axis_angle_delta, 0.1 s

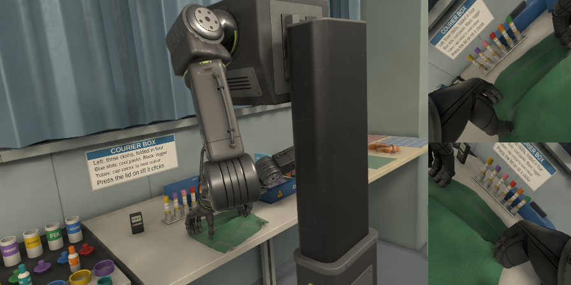R 275 -90 12, 3 1 -100, 100 0 3, 0, tips 15 37 101, 17 50 105, 3 49 104, -11 46 102, -23 47 92. L 280 90 16, 2 -1 -100, -100 2 -2, 46, tips 13 -10 105, 18 -68 105, 3 -69 105, -11 -69 102, -23 -70 91. Base. Camera -464 632 473, 76 -63 -19, -65 -75 -10

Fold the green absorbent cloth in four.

right position: 0.0 0.0 -0.1; gripper: 0.0; thumb: 0.0 1.1 -0.5; index: 0.0 -1.1 -0.4; middle: 0.0 -0.4 -0.2; ring: 0.0 0.0 0.0; little: 0.0 0.0 0.0
left position: 0.0 0.0 -0.1; gripper: 4.6; thumb: 0.0 -0.1 0.0; index: 0.0 0.0 0.0; middle: 0.0 0.1 0.0; ring: 0.0 0.0 0.0; little: 0.0 0.0 0.0
base: 0.0 0.0 0.0
